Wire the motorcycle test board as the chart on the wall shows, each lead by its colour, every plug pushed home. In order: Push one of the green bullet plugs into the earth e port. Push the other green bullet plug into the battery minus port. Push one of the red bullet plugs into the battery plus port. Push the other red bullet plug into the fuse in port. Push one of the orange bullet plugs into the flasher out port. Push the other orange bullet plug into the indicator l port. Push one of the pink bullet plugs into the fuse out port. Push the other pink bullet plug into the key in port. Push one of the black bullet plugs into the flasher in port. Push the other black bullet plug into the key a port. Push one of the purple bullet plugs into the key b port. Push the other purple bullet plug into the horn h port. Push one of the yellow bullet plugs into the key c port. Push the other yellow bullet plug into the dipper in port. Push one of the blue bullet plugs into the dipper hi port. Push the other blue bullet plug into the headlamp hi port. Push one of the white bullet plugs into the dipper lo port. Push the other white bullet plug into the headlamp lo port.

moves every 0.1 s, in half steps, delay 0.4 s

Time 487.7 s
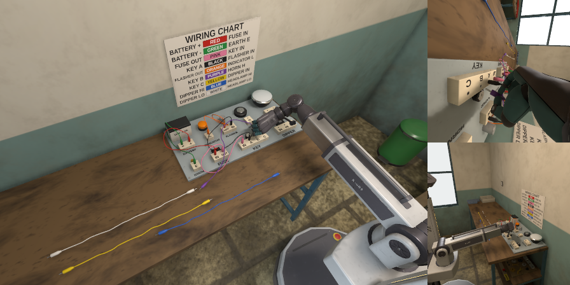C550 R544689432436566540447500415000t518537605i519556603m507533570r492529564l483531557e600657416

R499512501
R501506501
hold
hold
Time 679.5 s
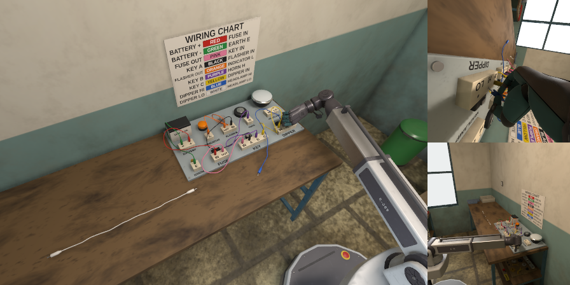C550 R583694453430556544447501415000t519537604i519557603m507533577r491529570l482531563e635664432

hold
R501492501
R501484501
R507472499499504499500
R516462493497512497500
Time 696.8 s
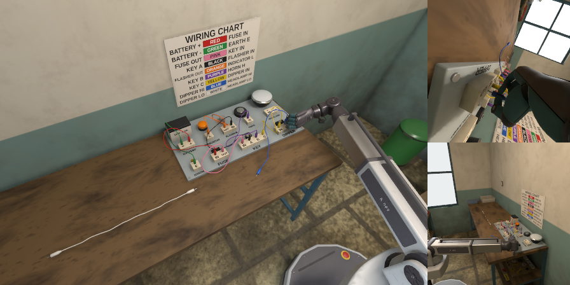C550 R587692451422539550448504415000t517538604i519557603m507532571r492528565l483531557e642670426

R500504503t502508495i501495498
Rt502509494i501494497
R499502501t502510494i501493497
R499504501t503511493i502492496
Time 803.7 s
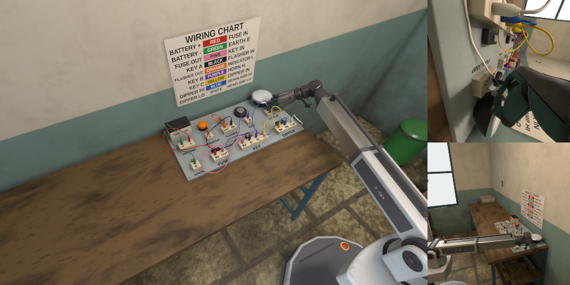C550 R576692487443553563427502432000t519537604i519557604m507533570r492529564l483531557e629664452

R501504501t500503498r499500503l501500505
Rt500503497
R501504501t501504497i501496498r499500499l501500501
Rm500500499r500500497
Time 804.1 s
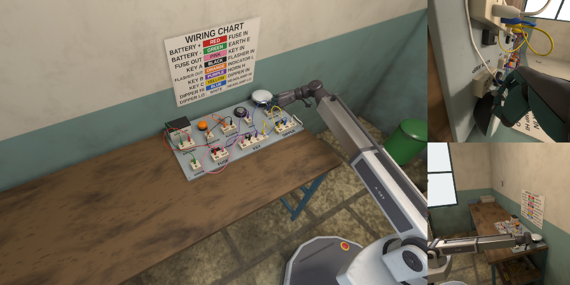C550 R577692487443553563427502432000t519537604i519557604m507533571r492529564l483531557e629664452

Rt501505497m500500497r500500496l501500498
Rr500500496
Rm500500497r500500496l500500498
hold
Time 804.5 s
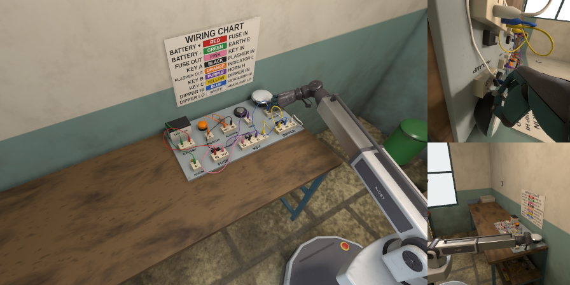C550 R577692487443553563427502432000t518537604i519557604m507533575r492529568l483531561e629664452

R500502500
R501500501
R501498501
hold
R501500501t500503497i500497499l501500501
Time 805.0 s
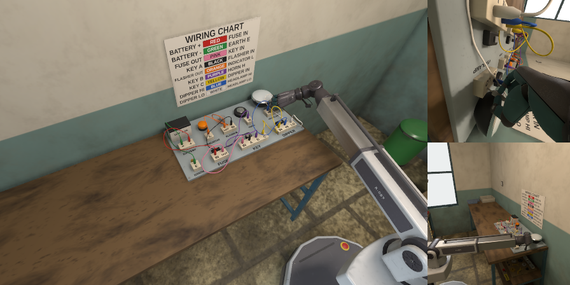C550 R577692487443553563427502432000t518537604i519557604m507533571r492529564l482531557e629664452

Rt499502498i500498499m500500503r500500501l501500503
R503502500m499501504r500500503l501500504
R501504499m499501505r499500504l501500505
R500504500t500502498m500501504
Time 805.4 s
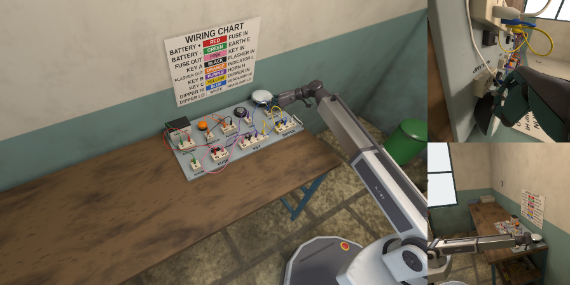C550 R577692487443553563427502432000t519537604i519557603m507533571r492529564l482531557e630664452

hold
hold
Rt501503498i501496499
Rt501504497m500500499r500500498l501501500
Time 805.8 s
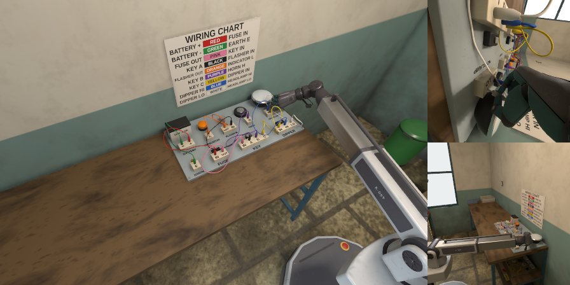C550 R577692486443553563427502432000t518538604i519557604m507533575r492529568l483530561e630664451

Ri501496498m500499497r500500497l501501499
Rt501505497m500499496r500500496l501500498
Rm500499496r500500496l501500497
R501500501t501505496m500500496r500500496
R500498500r500500496
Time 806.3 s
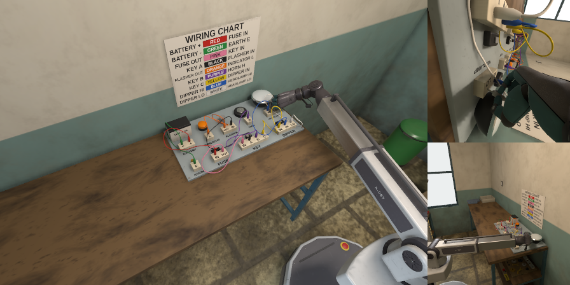C550 R577693486443553563427502432000t518537604i519557604m507534577r492529569l483530562e630664451

hold
Rt500503497i500497499r500500499
Rt500502498i500498499m500500503r500500501l501500503
Rm500500505r499500503l501500504
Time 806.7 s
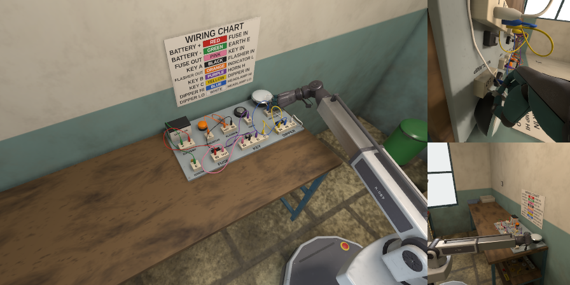C550 R577692486443553563427502432000t518537604i520557603m507533572r492529566l483531558e630664451

Rm500500506r499500503l501500505
Rr499500502
hold
hold
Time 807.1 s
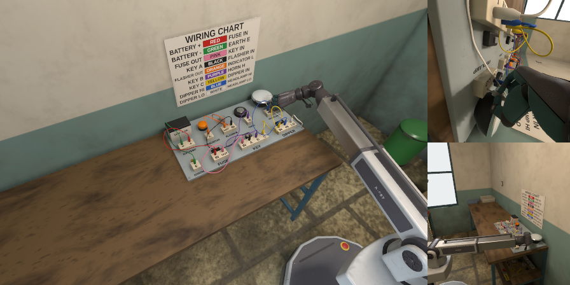C550 R577692486443553563427502432000t519537604i519557603m507533571r492529564l483531557e630664451

R500500500t499502498m499501501r500501500l501501502
R500502500
hold
R501502499
R503504500
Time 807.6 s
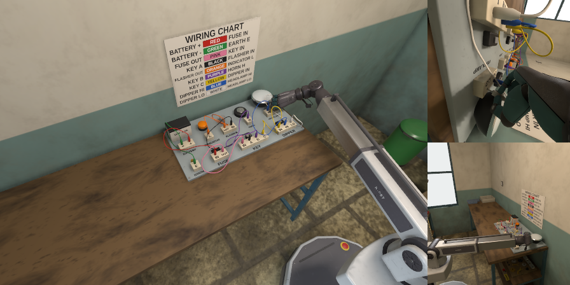C550 R577692486443553563427502432000t519537604i519557603m507533577r492529569l483530562e630664451

R501504501
hold
hold
hold
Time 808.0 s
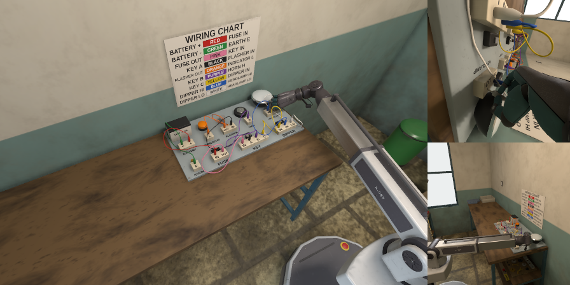C550 R577693486443553563427502432000t518537604i519557603m506534578r492530570l483531563e630664451

hold
hold
hold
hold
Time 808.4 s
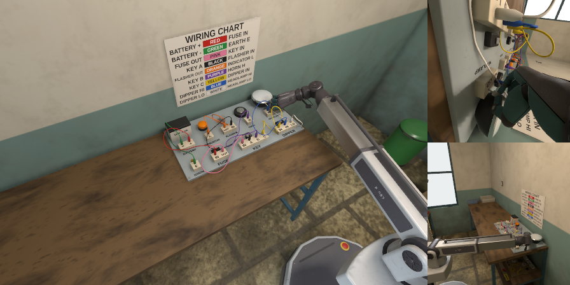C550 R577693486443553563427502432000t518537604i519557603m506534578r492530570l483531563e630665451

hold
R504500499509500511500
R507500496517500523500
R507500493520500523500
R506500494520500520500
R504502496
R504500496504500504500
R503500497
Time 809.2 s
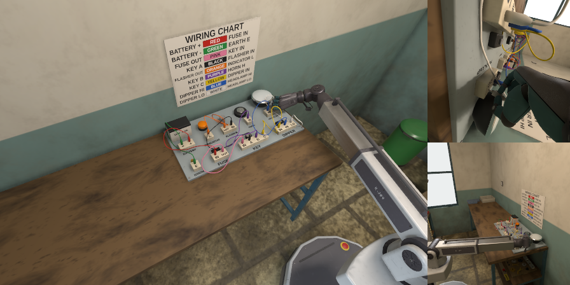C550 R578693486438542566427500432000t518537604i519557603m506534578r492530570l483531563e632668449

hold
hold
hold
hold
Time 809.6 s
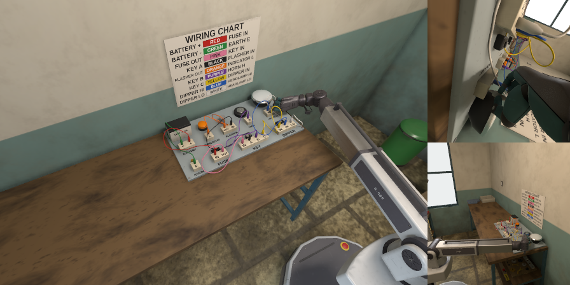C550 R579692485436533569427500432000t518537604i519557603m506534578r492530570l483531563e635673446

hold
R500500500501500499500t501504497i501495498r500499498l501500500
R500500500504500499500t501505497m500499497r500499496l501500498
Rm501499496l501500497
Rt501506496m501499496r500499496l501500497
R503500500m500499496r500500496l501500497
hold
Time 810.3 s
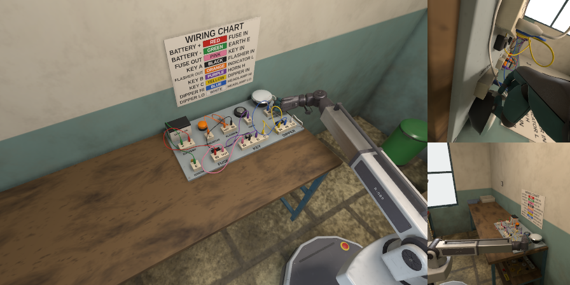C550 R579692484436533569427501432000t518537604i519557603m506534578r492530570l483531563e635673445

R501502501m500500497r500500497
hold
R500502503
R499502501
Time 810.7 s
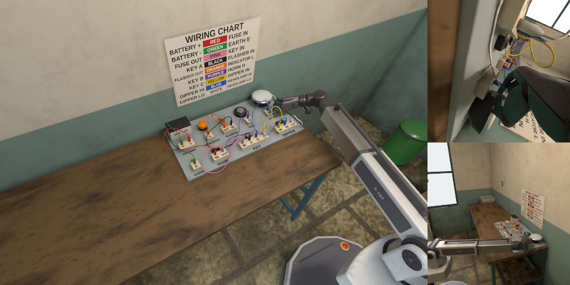C550 R579692484436532570427502432000t518537604i519557604m507532573r492529566l483531559e635673445

hold
R499504499t501507495r499500498
R501504499t502508495i501494497
Rt502509494i501493496
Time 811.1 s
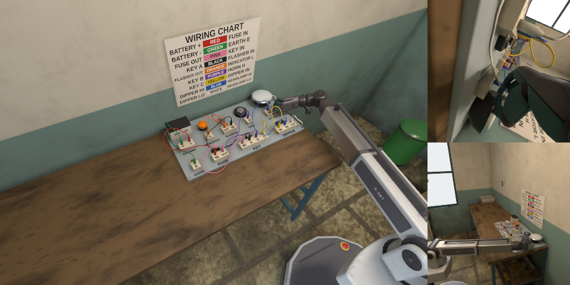C550 R579693485436532570427502432000t518537604i519557604m507532570r492529564l483531557e635673445

R501504501t502511493i501491496
R500504503t502512492i501490495
Rt502513491i502490494
R499504501
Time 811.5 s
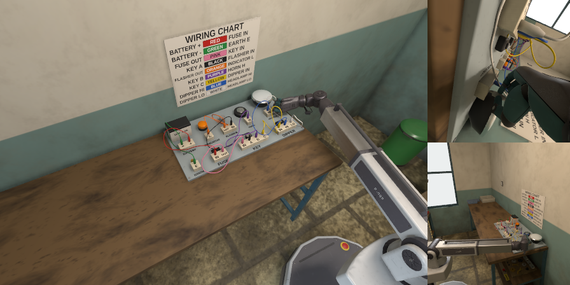C550 R579693484436532570427502432000t518537604i519557604m507532570r492529564l483531557e635674445

hold
hold
hold
hold
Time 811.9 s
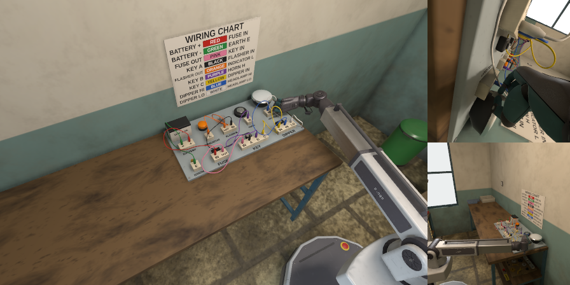C550 R579693484436532570427502432000t518537604i519556604m507532570r492529564l483531557e635674445

hold
hold
hold
hold
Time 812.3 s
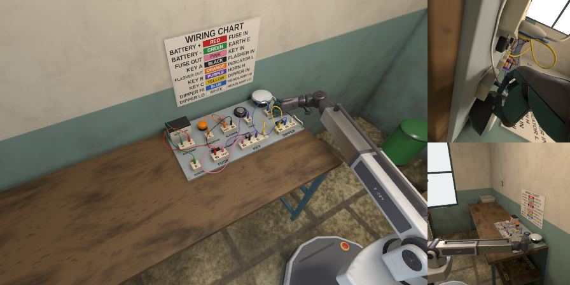C550 R579693484436532570427502432000t518538604i521557604m507532570r492529564l483531557e635674445

R503504506496500501500
R504504507492500503500t503513490
hold
R503504503
R503504503
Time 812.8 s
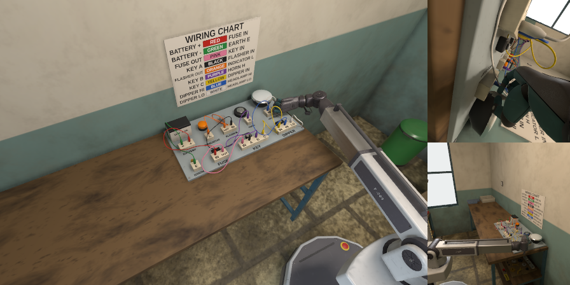C550 R579693484436532570427501432000t518538604i521557604m507532570r492529564l483531557e635674445

R503504506
R501504507
R499504504
R499504501
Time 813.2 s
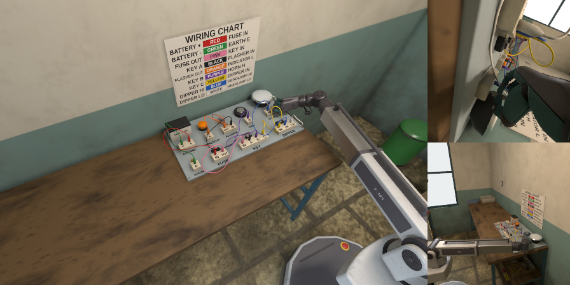C550 R579693484435533568427498432000t518538604i521557604m507532570r492529564l483531557e635674446

R500506500
R503506500
R504504501
R504504504
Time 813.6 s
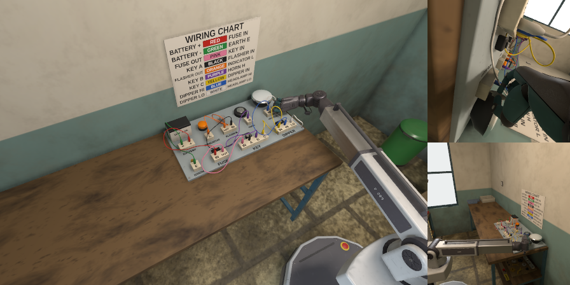C550 R579694485435533568427498432000t519538604i521557604m507532570r492529564l483531557e635674446

hold
R501506504
hold
hold
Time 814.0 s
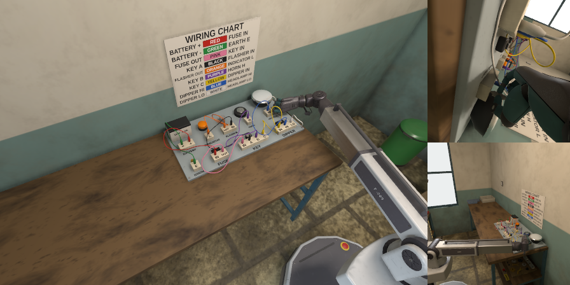C550 R579694484435533568427498432000t518538604i521557604m507532570r492529564l483531557e635675446

Rt504516488i501487492r500500499
Rt504523481i503480485m500500501l501500501
Rt505525477i505478481
Rt504526477
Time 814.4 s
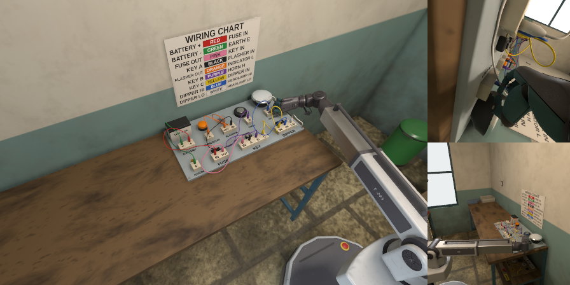C550 R579694485435533568427498432000t519538604i521557604m507532570r492529564l483531557e635675446

R500506503i506478482m500500499
R499512501t504526476
R497516503
R499520504
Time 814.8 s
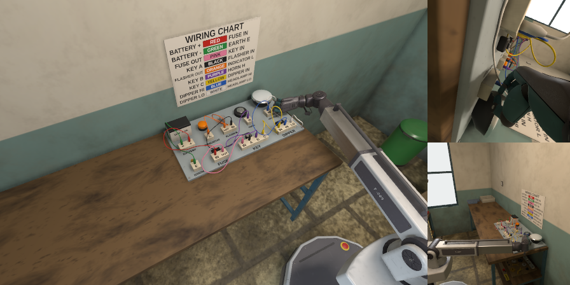C550 R579694485435533568427498432000t519538604i519557604m507532571r492529564l483531557e635675446

R499522504
R499522504
R499520504t503525479i506477478
hold
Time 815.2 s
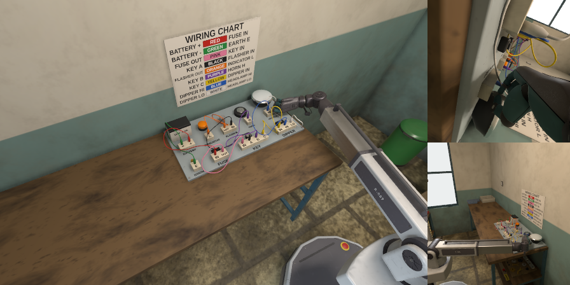C550 R579695485435533569427498432000t519538604i519557604m507532570r492529564l483531557e635676446

R500512503
hold
hold
hold
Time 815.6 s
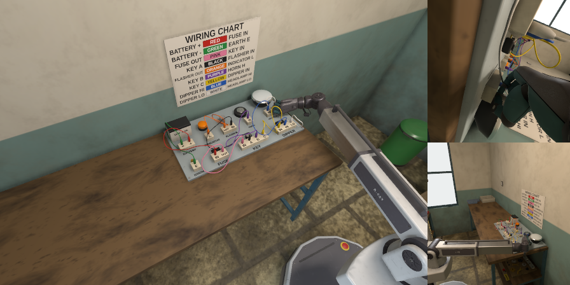C550 R578697485435533568427498432000t517538604i519557604m507532570r492529564l483531557e635677447

hold
R500504503t504522482i505479482l500500499
R499500501499500499500t504518486i504482486m500500499r500500498
R499498501491500492500t503514490i503486490
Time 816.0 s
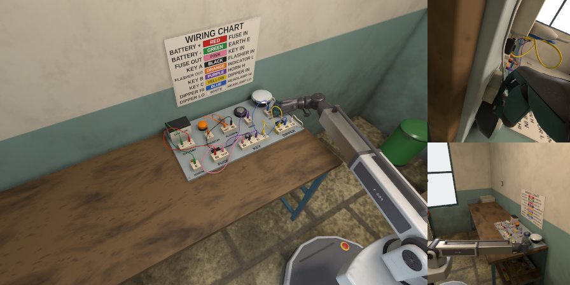C550 R578697485435533569427498432000t516539604i519557604m507532570r492529564l483531557e635678446

R499496501482500484500t502510494i502490494
R499494501476498479500t502508495i502492495
R499492501474498477500t501506496i501494496
R499494501484500484500t501506496
Rt500505497i499495497m500500501r499500500l501500501
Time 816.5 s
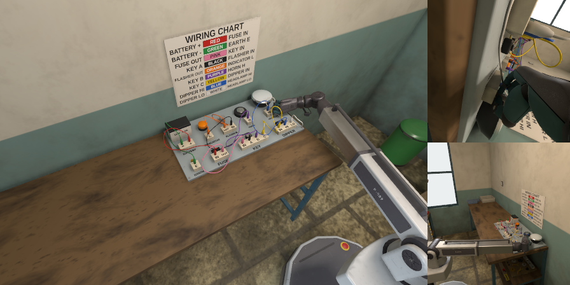C550 R578697485437539567427499432000t517538605i519556603m507532569r492529563l482531556e634676447

Rm500500502l501500502
Ri501496498m500500503r499501501l501500503
Rt500503498i500497499
Rt500501499i500499499m500500499r500500499l501500500
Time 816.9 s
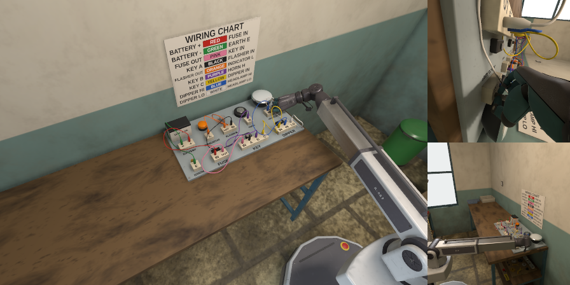C550 R578697485443556560427498432000t517537605i519556603m507532569r492529563l482531556e631668451

Rt500499500i500501500l500500498
hold
Rt500499500i500501500
Rt500499500
Rt499496501i499503501
Rt499493500i498508502m500500503r500500503l500500502
Rt500495499i499509502m499501507r500499506l500500509
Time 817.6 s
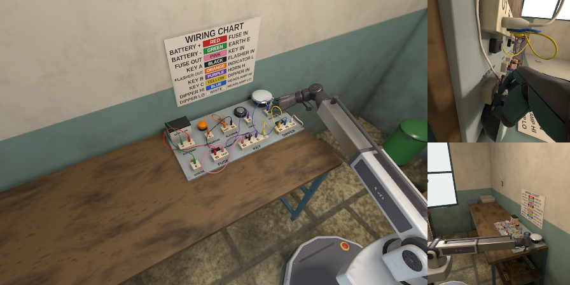C550 R578697484443556560427499432000t518536605i519557603m507532570r492529564l482530556e631668451

Rt500499499i499504501m499500509r499501509l501500509
R503498500m499503510l500501509
R510492493497500500500r500501505l500501504
R518482482496500499500m500502505r500501503l500501503
R525460474494500494500m500501503r500501503l501501502
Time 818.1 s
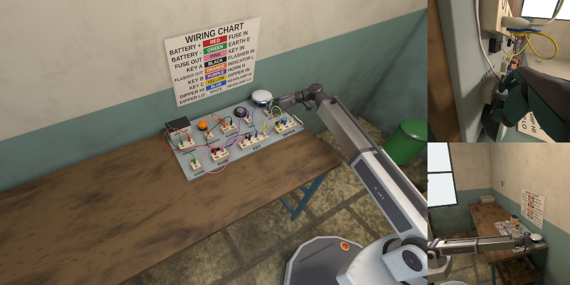C550 R578697485443556560427499432003t517530605i518564605m507532573r492528566l482530558e631668451

R528438472493500493500m500501503r500501503l500501502
R521428479491498492500m500501503l500501502
R511434489491498492500m500501503r500501502l500501502
R506458497l500501503
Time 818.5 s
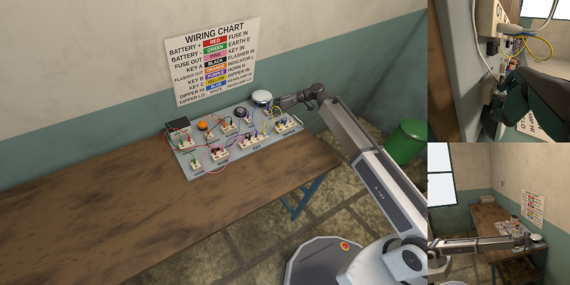C550 R580695483443557559427498432004t517531604i518565605m506535583r492530574l482531566e632666449

Rm500501501
hold
hold
hold
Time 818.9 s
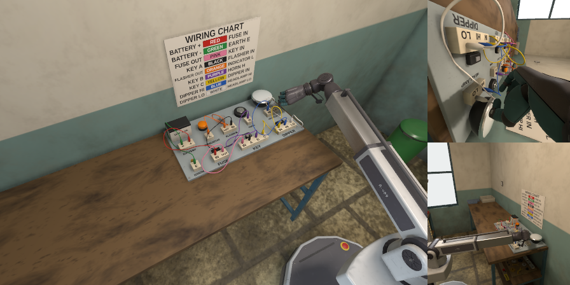C550 R585681478446563555427498431004t517531604i518565605m506535586r492531577l482532569e635651447

hold
hold
R499502501
hold
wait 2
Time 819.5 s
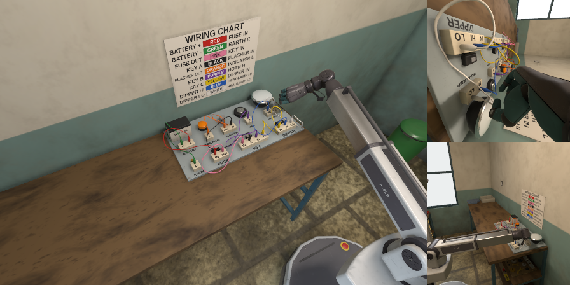C550 R585680478446564555427498431004t517531604i518565605m506536587r492532579l482533571e635650447

R503472497t500496500i499503500
R504442493t500493501i499506500
R507418484t500491501i499509500
R513410473t499490502i499510500
R524414448
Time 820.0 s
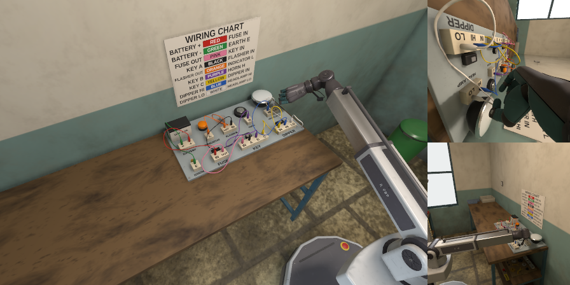C550 R585680478446564555427498431004t517531604i518565605m506536587r492532579l482533571e635650447

R534428426
R538446411t500499500
R538462411
R532476422
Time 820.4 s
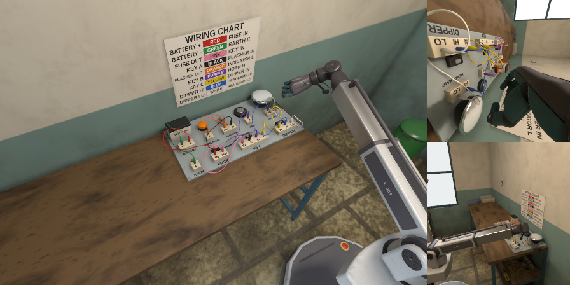C550 R586664474447564555427498431018t517522606i517574606m506536587r492532579l482533571e636636444

R527482439
R515490467
R504498490
hold
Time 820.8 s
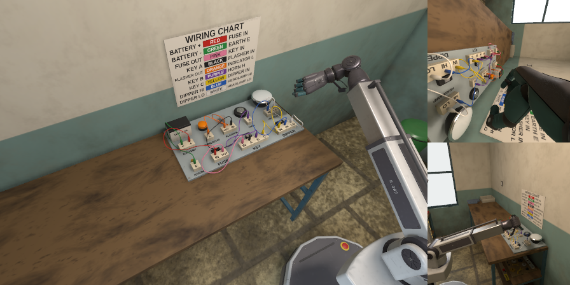C550 R594652456447564555427499432024t516518606i516578606m506536587r492532579l482533571e643626426

hold
hold
hold
hold
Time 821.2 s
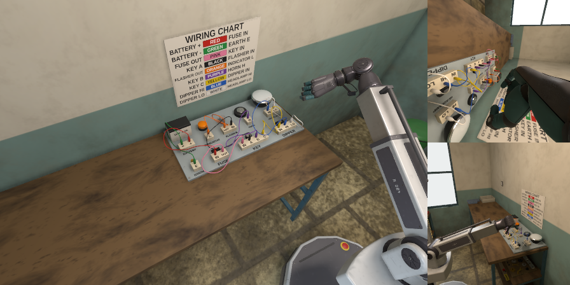C550 R598649447447564555427498431023t517518606i516578606m506536587r492532579l482533571e646624418

hold
hold
hold
hold
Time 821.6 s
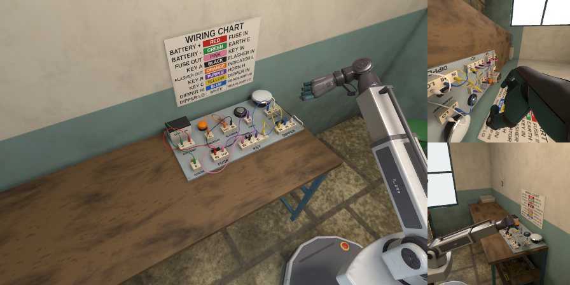C550 R597649448446564555427498431023t517518606i516578606m506536587r492532579l482533571e646624418

hold
hold
hold
hold
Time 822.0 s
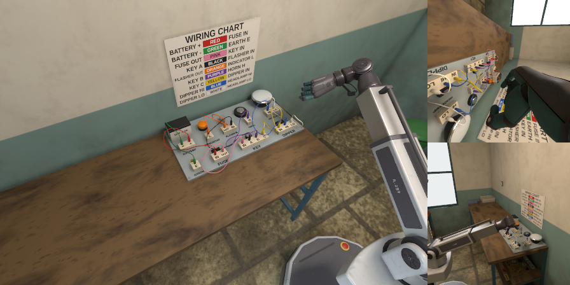C550 R597649448446564555427498431023t517518606i516578606m506536587r492532579l482533571e646624418

done
